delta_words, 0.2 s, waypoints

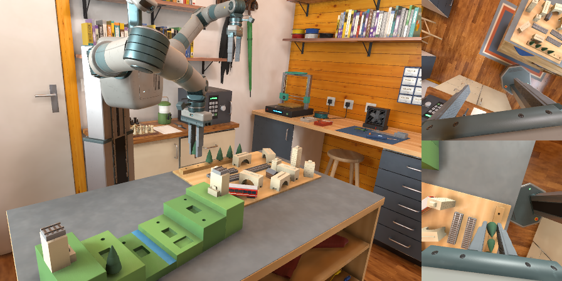R -44 378 1076, 1 100 1, -69 0 73, 28. L 124 36 1612, 0 100 0, -35 0 -94, 128. Base. Camera 470, 1 29 96, 100 -4 0

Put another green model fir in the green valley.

R left 23 up 17 near 64 tipaway 0 close 27 L left 1 up 1 near 1 tipaway 0 B500500500
